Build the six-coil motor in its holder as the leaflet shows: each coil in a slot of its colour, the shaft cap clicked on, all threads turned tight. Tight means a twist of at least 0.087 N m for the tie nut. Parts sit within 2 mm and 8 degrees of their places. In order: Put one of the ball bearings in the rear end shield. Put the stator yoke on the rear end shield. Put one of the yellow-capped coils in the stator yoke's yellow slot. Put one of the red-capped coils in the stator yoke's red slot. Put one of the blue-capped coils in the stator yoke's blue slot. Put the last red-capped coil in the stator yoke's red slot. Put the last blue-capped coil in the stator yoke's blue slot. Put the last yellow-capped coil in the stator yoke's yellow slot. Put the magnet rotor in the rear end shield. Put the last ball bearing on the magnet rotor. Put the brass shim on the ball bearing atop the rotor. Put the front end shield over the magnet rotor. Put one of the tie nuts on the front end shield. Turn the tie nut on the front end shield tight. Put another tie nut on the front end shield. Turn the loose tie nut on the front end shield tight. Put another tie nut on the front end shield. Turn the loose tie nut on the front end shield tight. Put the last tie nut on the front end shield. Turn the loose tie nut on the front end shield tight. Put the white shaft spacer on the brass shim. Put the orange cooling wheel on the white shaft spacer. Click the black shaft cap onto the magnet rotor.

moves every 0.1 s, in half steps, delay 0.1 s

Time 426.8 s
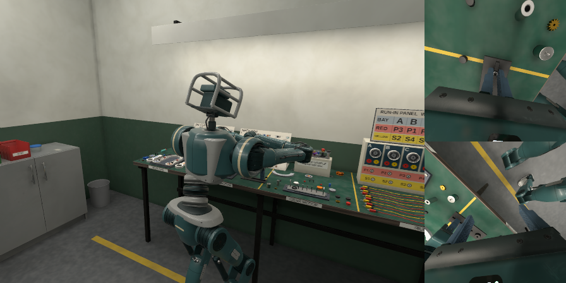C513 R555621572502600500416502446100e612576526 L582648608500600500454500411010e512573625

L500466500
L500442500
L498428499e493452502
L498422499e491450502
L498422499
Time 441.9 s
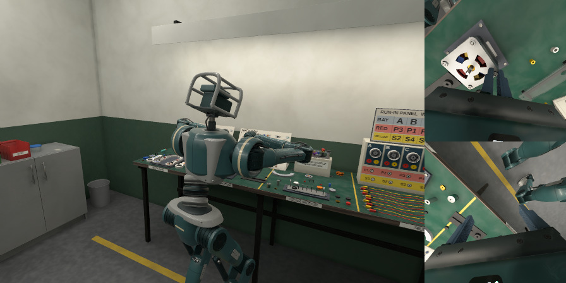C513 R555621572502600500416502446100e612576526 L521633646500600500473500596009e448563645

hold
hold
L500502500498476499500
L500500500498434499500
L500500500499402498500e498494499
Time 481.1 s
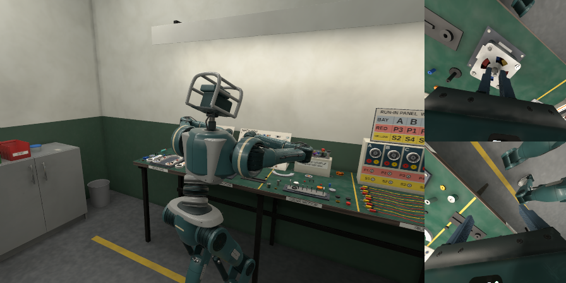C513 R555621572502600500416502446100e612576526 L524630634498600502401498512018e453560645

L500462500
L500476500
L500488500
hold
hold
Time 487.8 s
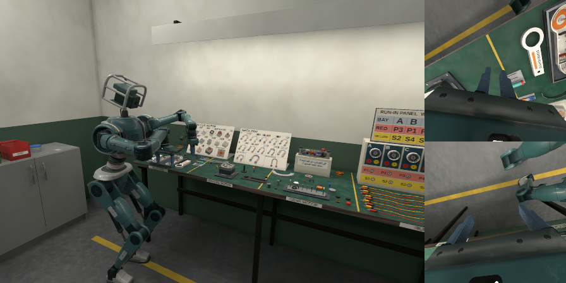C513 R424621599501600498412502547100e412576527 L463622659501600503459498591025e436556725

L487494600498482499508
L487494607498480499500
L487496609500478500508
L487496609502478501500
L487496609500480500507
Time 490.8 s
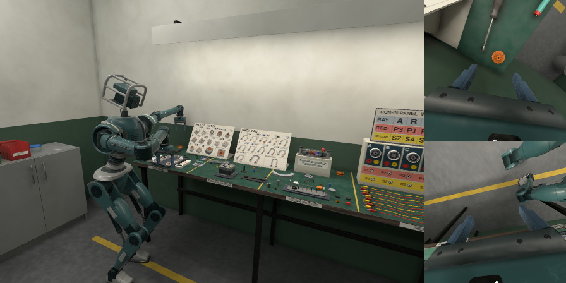C513 R424621599501600498412502547100e412576527 L420608817500600499402500519078e375565758

L474600524
L486594513e494526500
L494584505e499528502
L502566501
L500544500
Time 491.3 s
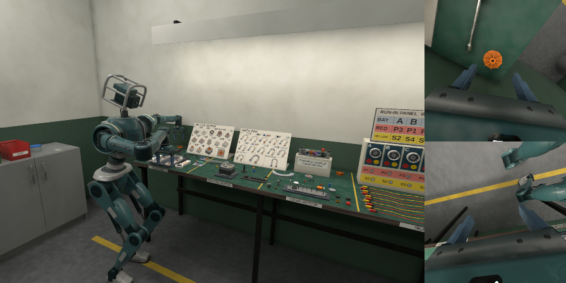C513 R424621599501600498412502547100e412577527 L415632821500600500402500519078e374571759

L501522498
hold
L502500501
hold
hold
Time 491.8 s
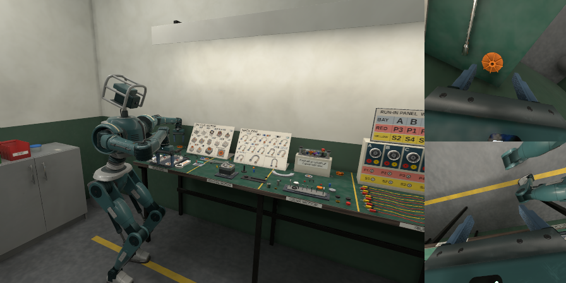C513 R424621599501600498412502547100e412577527 L415636821500600500402500518078e375572759

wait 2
L505516497500502500494
L509532497500502500491
L509546497500502500500
L507550498
L504542499
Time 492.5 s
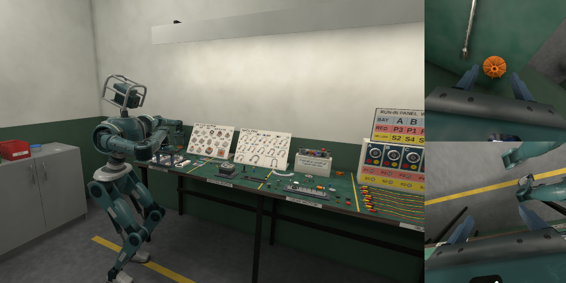C513 R424621599501600498412502547100e412577527 L417644821500600500402500520069e377574759

L502528501
L500512500
hold
L500500500
hold
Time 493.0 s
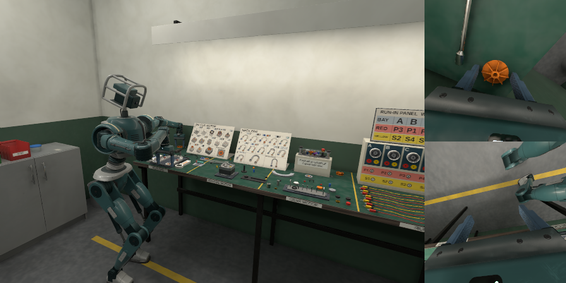C513 R424621599501600498412502547100e412577527 L417649820500600500402500520069e379575759

hold
L500500500500500500477
hold
hold
L500500500
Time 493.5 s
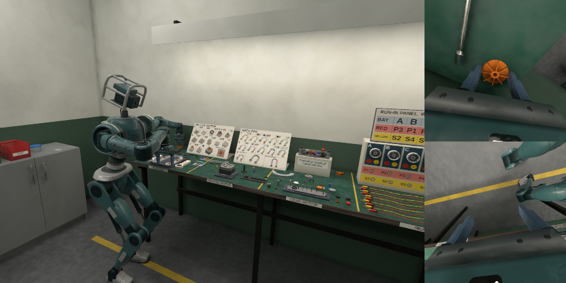C513 R424621599501600498412502547100e412577527 L417649821500600500402500520057e379575759

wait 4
L501502498
hold
hold
hold
L501484498
L501462498
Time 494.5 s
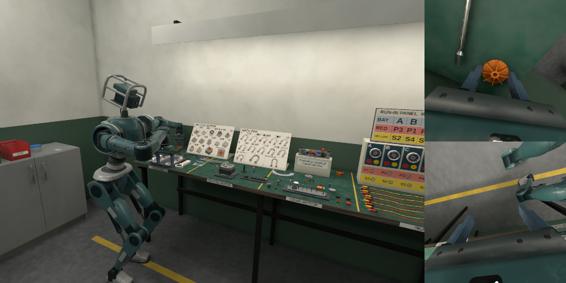C513 R424621599501600498412502547100e412577527 L417649820500600500402500520057e379575759

L498438501
L498422501
L498414499
L498418499e488484499
L498432499e498490501
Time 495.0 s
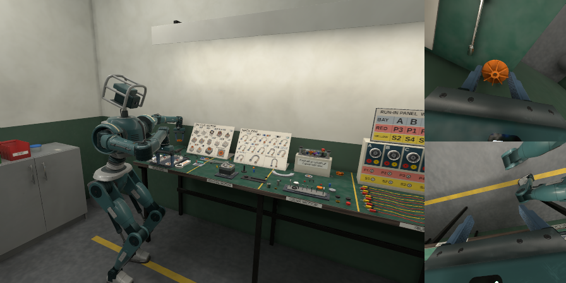C513 R424621599501600498412502547100e412577527 L417630820500600500402500520057e375571759

L498452499e501496502
L498474499e500494500
Le500496500
hold
hold
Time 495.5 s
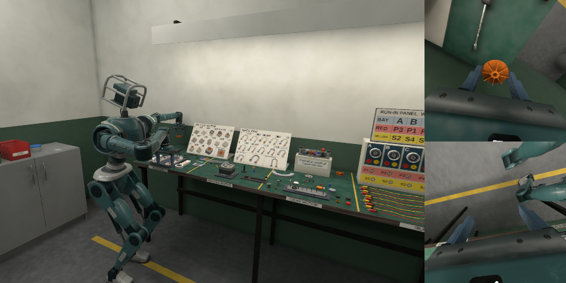C513 R424621599501600498412502547100e412577527 L417621820500600500402500520057e374569759

L504484495500498500500
L508466486500494500500
L517446470500486500500
L526432455500480500500
L530422446500476500500
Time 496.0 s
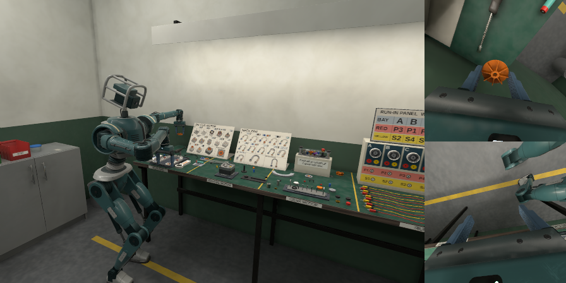C513 R424621599501600498412502547100e412577527 L420613816500600500401500513057e372567759

L531420443498476499500
L533424439498474499500
L536430434498472499500e499468496
L540442426498470499500e498454493
L545458424498468499500e501446490
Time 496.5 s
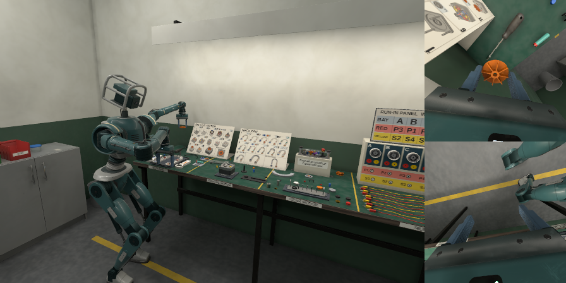C513 R424621599501600498412502547100e412577527 L428595802500600501400500492057e370561758

L551478419496466499500e503450488
L552494415496466499500e505456489
L553506411498464499500e510472493
L553514411499462498500
L552522409497464497500
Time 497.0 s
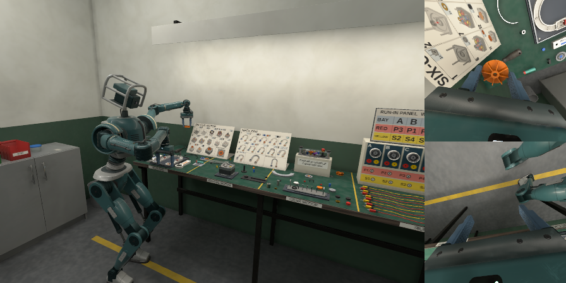C513 R424621599501600498412502547100e412577527 L441589780499600501408499462057e372549755

L550526406496464499500
L548528408498464499500
L544532407498464499500
L542534408498464499500
L542536408498464499500
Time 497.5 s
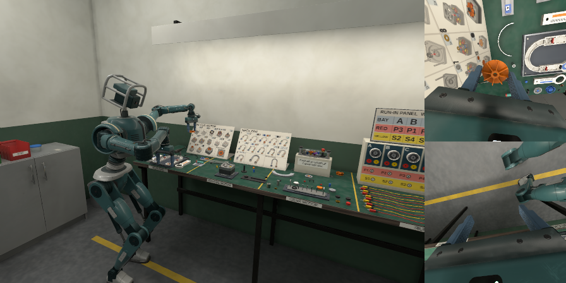C513 R424621599501600498412502547100e412577527 L455597753499600500427500432057e379552756

L542536408498464499500
L540536407498466499500
L540536407498466499500
L539536409498464499500e583618479
L541536410498464499500e584604464
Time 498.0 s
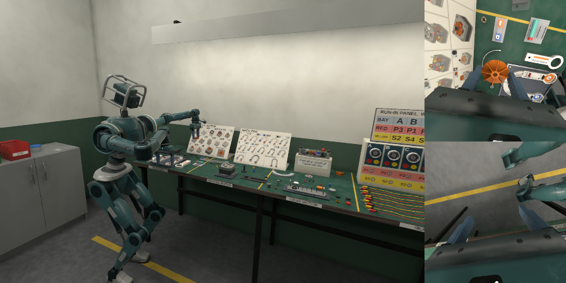C513 R424621599501600498412502547100e412577527 L465607729499600500452500412057e396569756

L542534408498466499500e579572457
L540536406498466499500e569544458
L539534409500466500500e561516462
L533528422500470500500e551502467
L526522439498478499500e540500472
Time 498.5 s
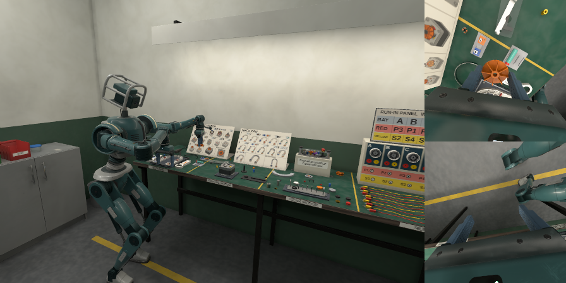C513 R424621599501600498412502547100e412577527 L476617706499600501481501402057e416586745

L514514467498488499500e516500488
hold
L500500500
hold
B501500499
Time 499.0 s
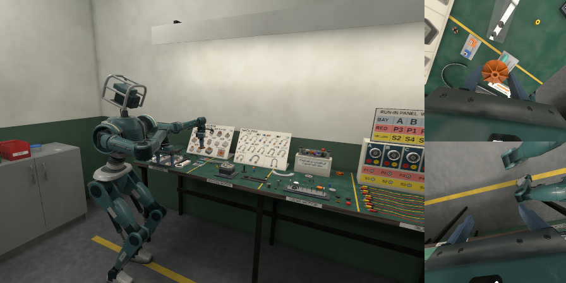C513 R424621599501600498412502547100e412577527 L478619700500600500489500401057e421586742

B509497490
B523492474
B538487456
B548483444
B551481439
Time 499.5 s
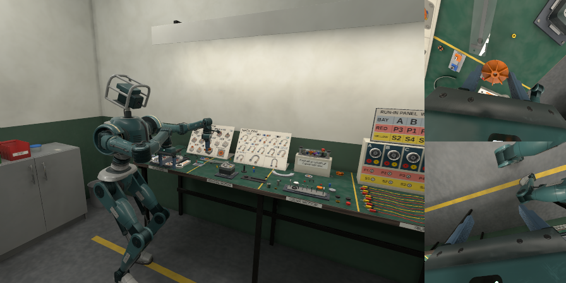C513 R429621589501600498415502553100e413577518 L490619686500600500482500402057e436586732

B549482442
B540486453
B527491469
hold
L496498505499498498500
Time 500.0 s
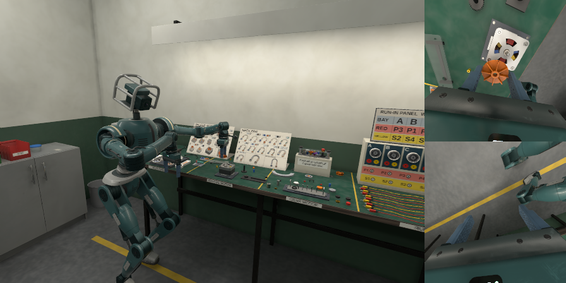C513 R441621559500600498427501568100e411577494 L519619643499600501464500407057e473586699

hold
hold
hold
hold
hold
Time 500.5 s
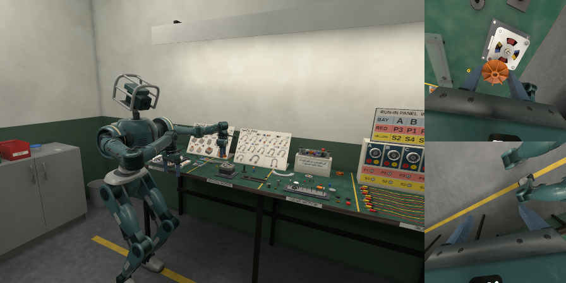C513 R440621561501600498427502568100e411577494 L518619645500600500465500406057e473586700

L501488498500502500500
L500478492500504500500e509490492
L504482480500514500500e512490487
L505498470500524500500e517494478
L505518474500518500500
L503526488
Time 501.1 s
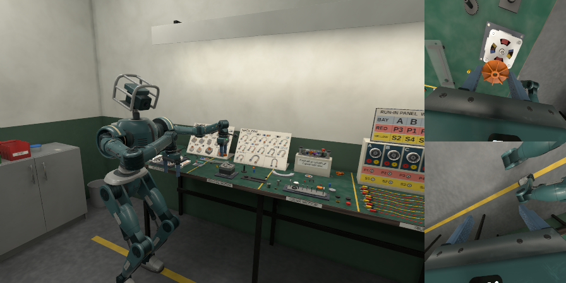C513 R441621560501600498427502568100e411576494 L519617641500600500456500410057e476585697

L501520498
hold
hold
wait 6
L499500502
hold
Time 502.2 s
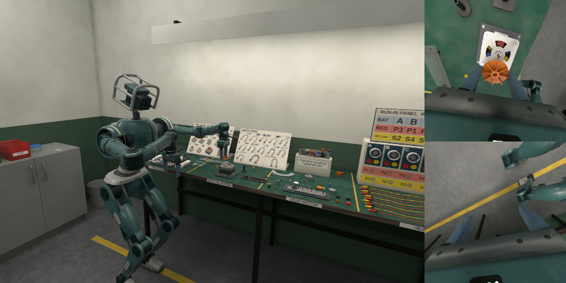C513 R441621560501600498427502568100e411577494 L519620639500600500454500411057e476586696

hold
hold
L508508494502502501500
L518516489
L528522483502502501500
L528524481502502501500
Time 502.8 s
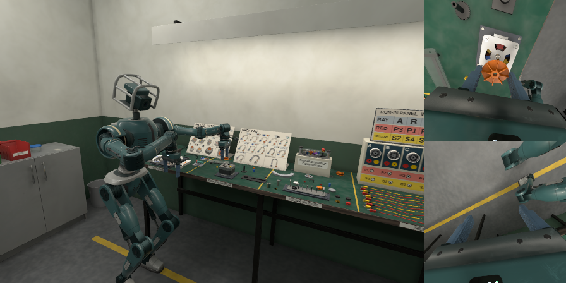C513 R440621561501600498427502568100e411577494 L521622638500600501453500412057e477586695

L519524487502502501500
L508520494
L502514499
L502510501
L500508500
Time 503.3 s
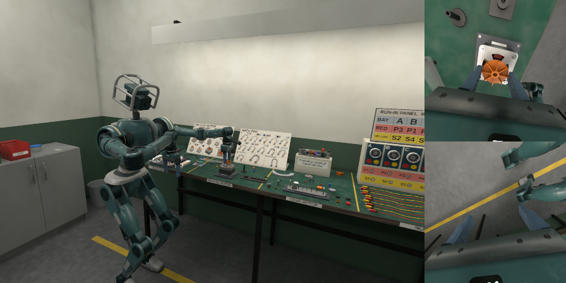C513 R440621561501600498427502568100e411577494 L525627636499600502452501412057e479588691

hold
hold
hold
L499510502
L499518502
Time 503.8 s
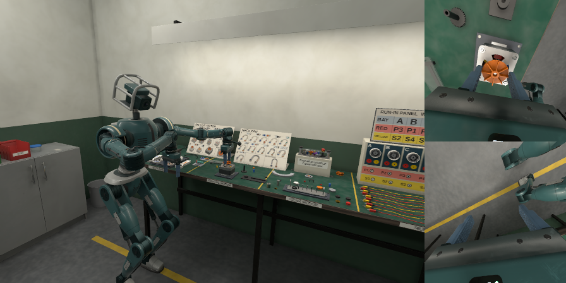C513 R441621560501600498427502568100e411577494 L525628636499600502452501412057e479589691

L500520500
L500514500
hold
hold
L500504500500500500511
hold
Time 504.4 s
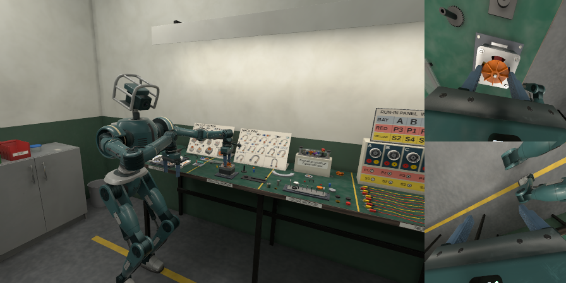C513 R440621560501600498427502568100e411577494 L525631636499600502452501412057e478590691

hold
L500500500
L500494500
L500484500
L500472500
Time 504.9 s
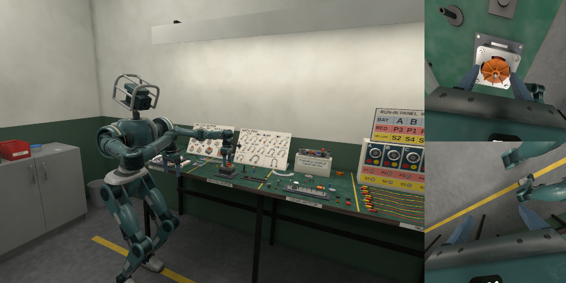C513 R440621560501600498427502568100e411577494 L525632636499600502452501412068e478590691

L500462500
L500462500
L498468499
L500476500e504484499
hold
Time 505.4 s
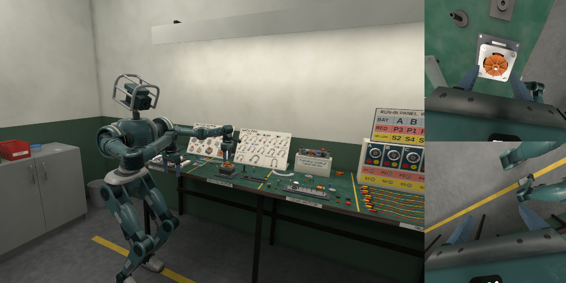C513 R441621560501600498427502568100e411577494 L525623636500600502452501412068e479587690

hold
hold
B502499502
B510496506
L500500500 B522491513
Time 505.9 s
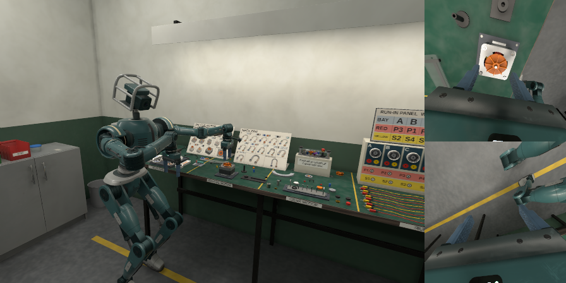C513 R441621560501600498426502568100e411577494 L525622636500600502452501412068e480586690

B535486520
B546482526
B554480531
B558479534
B561477536
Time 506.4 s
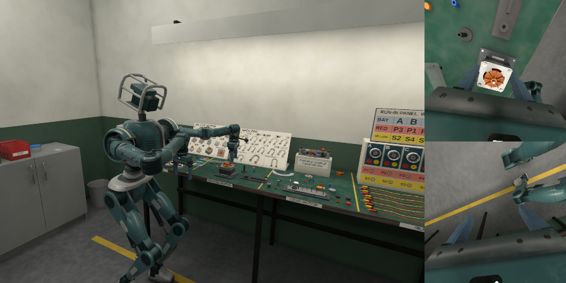C513 R461621549501600498421502561100e433577482 L538622632499600501460501408068e486586683

B561477536
B559478534
B554480531
B545483526
B536486521
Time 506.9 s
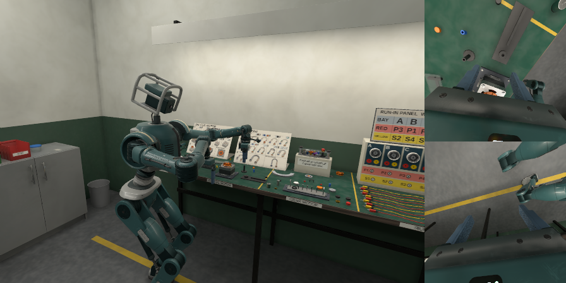C513 R490621536501600498414502551100e472577466 L556622628499600501472501404068e499586672

B525490515
B513495508
hold
hold
hold
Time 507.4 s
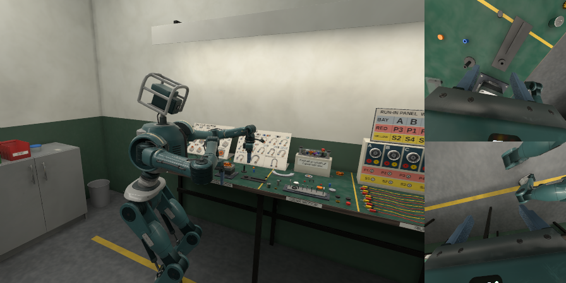C513 R499621533501600498412502548100e487577461 L562622627499600501475501403068e504586669

hold
hold
hold
L515500498500500500490
L534500498500500500467
L558500494
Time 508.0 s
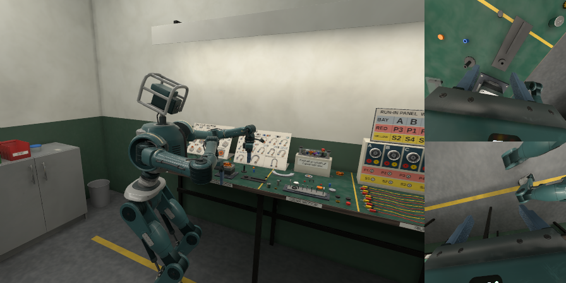C513 R498621533501600498412502548100e486577461 L563622627499600501475501403065e504586668

L577502493500500500472
L588500492499500498500
L592502492
L590514493
L579528494
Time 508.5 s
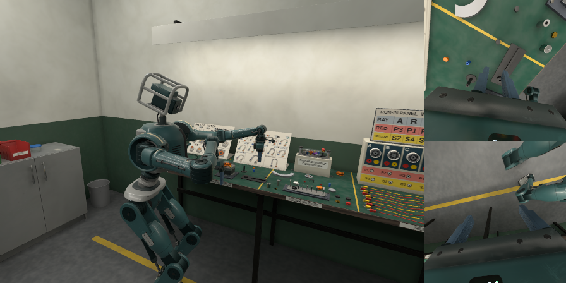C513 R499621533501600498412502548100e486577461 L582622626499600500475500403028e516584654

L549544496
L520554497
L504552501
L502538501
L502520501
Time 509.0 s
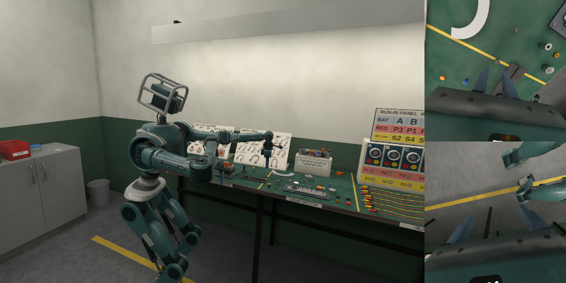C513 R499621533501600498412502548100e486577461 L593633625500600500475500403028e521584642

hold
hold
hold
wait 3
L499518496498500499497
L498536491498500499496
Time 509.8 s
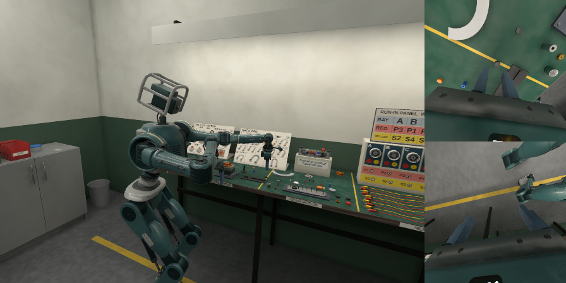C513 R499621533501600498412502548100e486577461 L593636625500600500475500403028e521585642

L498552491
L500556494
L501548498
L500532500
L500516500
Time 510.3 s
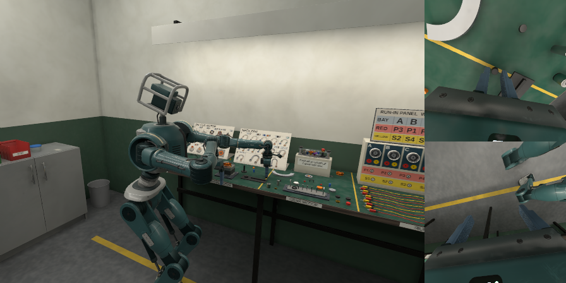C513 R499621533501600498412502548100e486577461 L593649623500600500475500403024e520591641

hold
hold
L500500500499500502483
hold
L500498500
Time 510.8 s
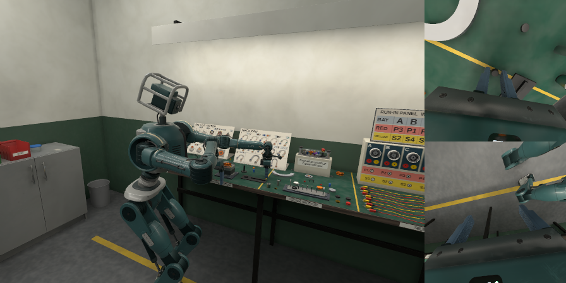C513 R499621533501600498412502548100e486577461 L593650623500600499476499403019e520591640

hold
hold
hold
L500482500
L500462500
L500436500
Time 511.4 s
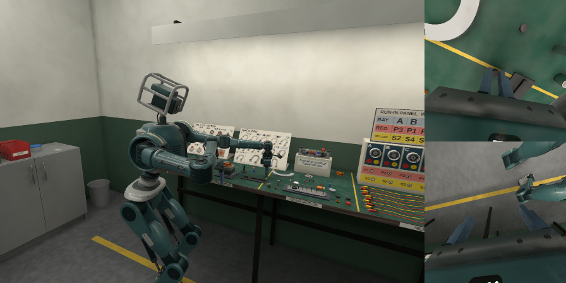C513 R499621533501600498412502548100e486577461 L593649623500600499475499403015e520591640

L499420502
L499412502
L498416501
L498430499
L500448500
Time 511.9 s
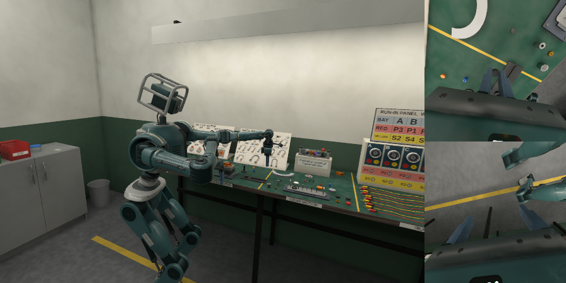C513 R499621533501600498412502548100e486577461 L593627623500600499475499403015e521582642

L500474500
hold
hold
hold
L500500500 B499500501
B494502510
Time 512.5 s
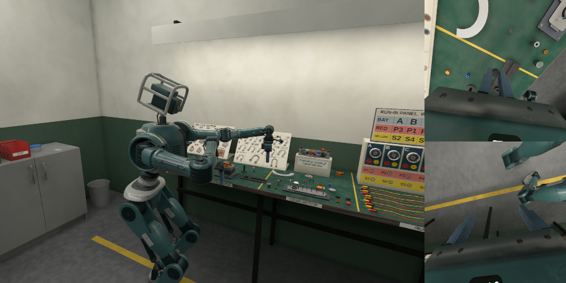C513 R499621533501600498412502548100e486577461 L593622623499600499475499403015e522579642

B486504527
B477506545
B470507558
B467507563
B469507560
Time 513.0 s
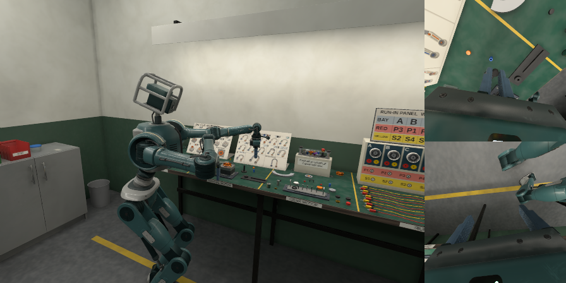C513 R492621549501600498406502535100e490577473 L573622651500600499489499401015e504579657

B474506549
B483504533
L501500498502500501500 B493502515
hold
hold
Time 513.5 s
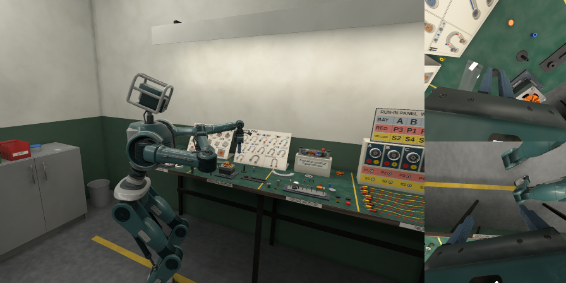C513 R484621562502600498403502522100e492577490 L551621674500600499502499400015e477579674

hold
hold
hold
L502502501
hold
L500500500
